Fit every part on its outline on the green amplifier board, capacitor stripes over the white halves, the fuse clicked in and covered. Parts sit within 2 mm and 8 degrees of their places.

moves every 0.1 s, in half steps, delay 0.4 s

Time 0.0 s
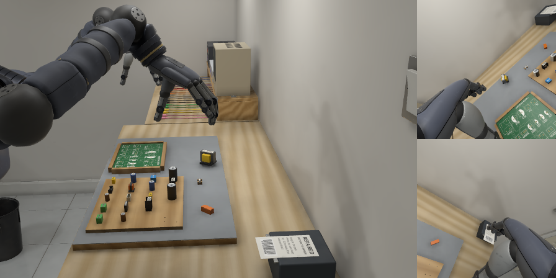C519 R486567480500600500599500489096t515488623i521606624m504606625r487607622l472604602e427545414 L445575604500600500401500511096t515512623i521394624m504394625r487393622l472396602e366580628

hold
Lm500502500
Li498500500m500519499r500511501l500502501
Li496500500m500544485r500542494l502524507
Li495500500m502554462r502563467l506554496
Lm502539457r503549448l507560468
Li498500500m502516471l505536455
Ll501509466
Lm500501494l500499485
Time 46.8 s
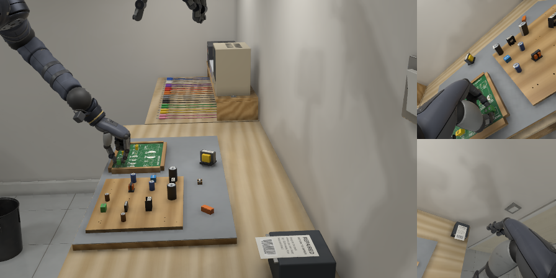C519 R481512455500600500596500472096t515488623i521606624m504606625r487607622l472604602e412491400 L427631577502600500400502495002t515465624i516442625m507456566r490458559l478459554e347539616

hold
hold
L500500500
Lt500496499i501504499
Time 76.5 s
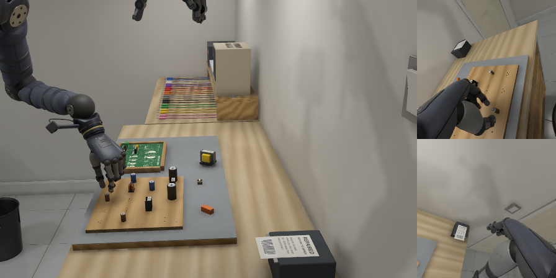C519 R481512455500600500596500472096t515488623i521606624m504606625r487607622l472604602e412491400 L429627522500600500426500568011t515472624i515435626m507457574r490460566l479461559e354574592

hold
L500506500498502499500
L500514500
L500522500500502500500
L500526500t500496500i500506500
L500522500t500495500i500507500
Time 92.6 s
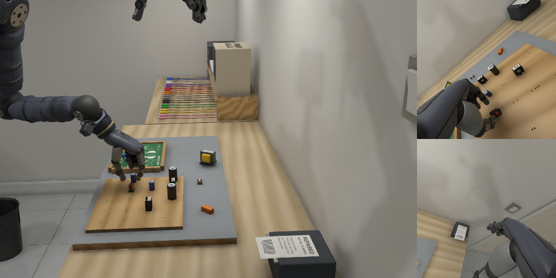C519 R481512455500600500596500472096t515488623i521606624m504606625r487607622l472604602e412491400 L443626536500600500400500496015t515474624i515432626m507456574r490460566l479461559e349583576

L500530500t500497500i500504500
L499524498t500496500i500505500
L499514498i500506500
L500506500t499497500i500506500
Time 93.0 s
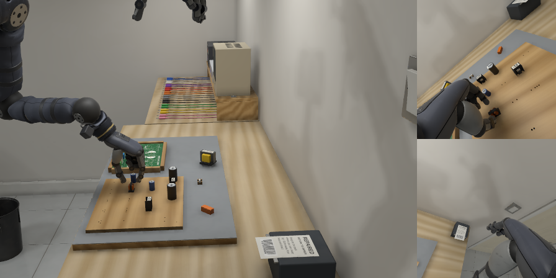C519 R481512455500600500596500472096t515488623i521606624m504606625r487607622l472604602e412491400 L443629536500600500400500496015t515474624i515432626m507456574r490460566l479461559e349584575

Lt500497500i501506500
Lt500497500i501506500
L500498500t500501500i500502499
L500488500t500497499i500505498m500500499r500500499
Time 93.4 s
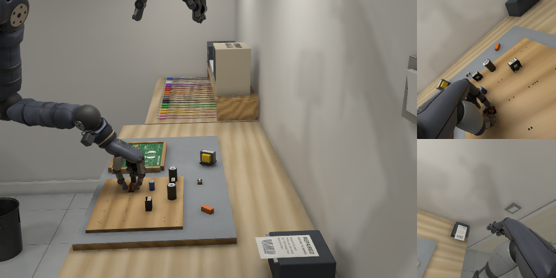C519 R481512455500600500596500472096t515488623i521606624m504606625r487607622l472604602e412491400 L443633536500600500400500496007t515470624i515439626m507456574r490460566l479461559e348584574

L499474502t501494499i501506498m500500497r500500497l501499498
L499452510
L497438524m500500497r500500497l501500497
L495452557t500494498m500500497r500500497l500500498
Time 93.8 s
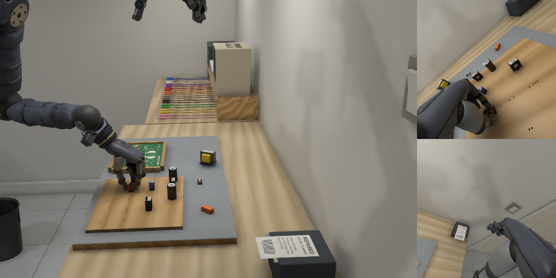C519 R481512455500600500596500472096t515488623i521606624m504606625r487607622l472604602e412491400 L444632536500600500400500496006t515470624i516442625m507456574r490460566l479461559e348584575

L493476586m500500497l500500498
L491492604m500500497r500499498l500499498
L491496610
L491500610
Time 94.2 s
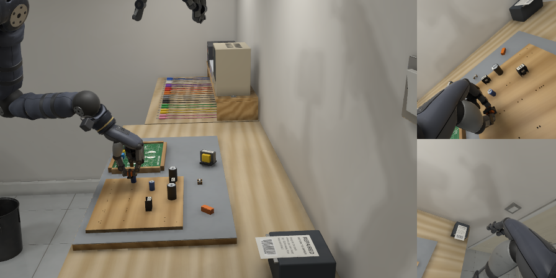C519 R481512454500600500596500472096t515488623i521606624m504606625r487607622l472604602e412491400 L443622542500600500400500496004t515468624i516442626m507456570r490460562l479461556e348581581

L491500610
L491500610
L491500610t501495499m500500499r500499499l500500499
L491500610
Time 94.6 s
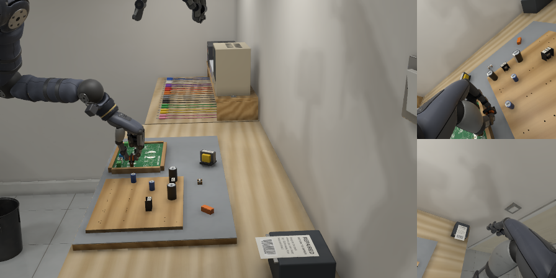C519 R481512455500600500596500472096t515488623i521606624m504606625r487607622l472604602e412491400 L441621565500600500400500496004t515468624i516442626m507456567r490459560l479460554e342567595

L491500610e491448529
L491500610e488476507
L490500608e487498494
L490502601e493516488
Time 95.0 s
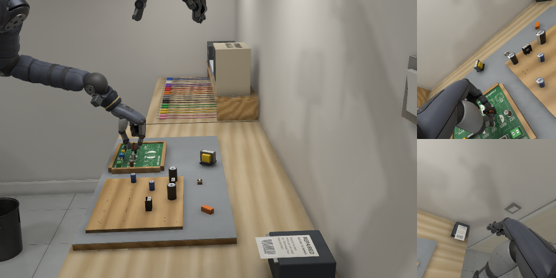C519 R481512455500600500596500472096t515488623i521606624m504606625r487607622l472604602e412491400 L439621589500600500400500496005t515468624i516442626m507456567r490458559l478460553e339552606

L493508592e500530481
L494518567e506538479
L495528543e510538480
L497534522e511528485
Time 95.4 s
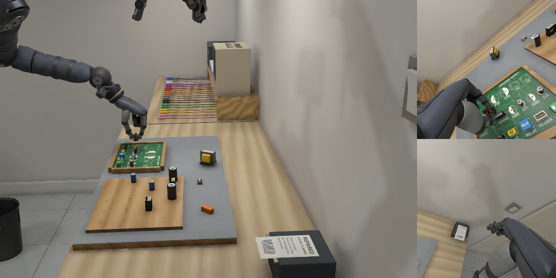C519 R481512455500600500596500472096t515488623i521606624m504606625r487607622l472604602e412491400 L437621612500600500400500496005t515468624i516442626m507456567r490458559l478460553e337550606

L500532508e511518491
L500524500
L499512498
L498504499
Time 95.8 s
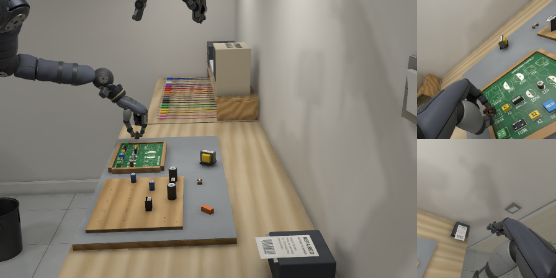C519 R481512455500600500596500472096t515488623i521606624m504606625r487607622l472604602e412491400 L436626623500600500400500496005t515468624i516442626m507456567r490458559l478460553e338557602

L500500500
hold
hold
hold
